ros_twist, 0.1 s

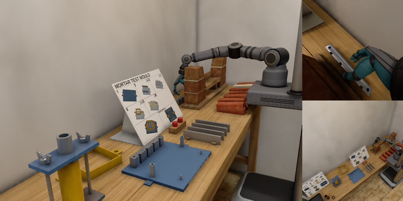R 597 94 71, -49 24 -84, 87 20 -45, 46, tips 13 10 104, 18 69 105, 4 68 105. Base. Camera -66 1610 508, 49 -82 -29, -86 -50 -4

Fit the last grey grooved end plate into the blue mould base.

twist: {linear: {x: 0.000, y: 0.000, z: 0.000}, angular: {x: 0.00, y: 0.00, z: 0.00}}
gripper: {position: 0.046}
thumb: {thumb_x: 0.000, thumb_y: 0.000, thumb_z: 0.000}
index: {index_x: 0.000, index_y: 0.000, index_z: 0.000}
middle: {middle_x: 0.000, middle_y: 0.000, middle_z: 0.000}
cmd_vel: {linear: {x: 0.000, y: 0.000}, angular: {z: 0.00}}
